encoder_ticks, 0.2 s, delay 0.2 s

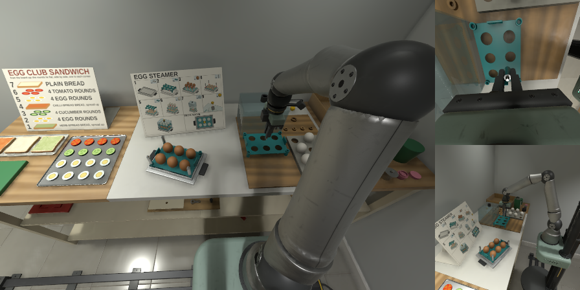R joints 25 18 18 107 -7 55 -96, 502 -88 123, 1 0 -100, -100 -2 -1, 13. Torso joints 478. Base. Head -2 49. Camera 10 147 626, 65 -3 -76, -4 -100 0
2337,2256,2249,3265,1969,2677,959,13,478,0,0,2048,2021,2609

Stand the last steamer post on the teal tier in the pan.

2241,2221,2288,3322,1972,2662,1086,8,478,0,0,2048,2019,2608
